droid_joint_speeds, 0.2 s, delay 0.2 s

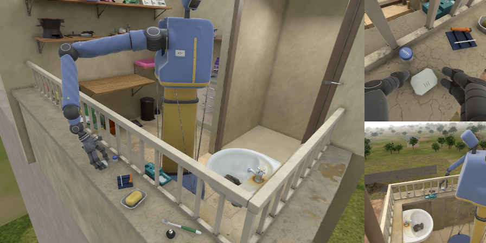R joints 55 78 -97 93 -34 20 107, 568 -551 852, 14 53 -84, 99 -9 11, 77, tips 0 -51 177, 15 49 178, -15 49 178. Torso joints 933. Base. Camera 1724 -235 1693, -89 12 -43, 11 99 5

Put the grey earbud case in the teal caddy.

[0.00, 0.00, 0.00, -0.01, 0.00, 0.01, 0.00, 0.54, 0.000, 0.025, -0.021, 0.000, -0.040, -0.045, 0.000, -0.025, -0.020, -0.001, 0.000, 0.000, 0.00]
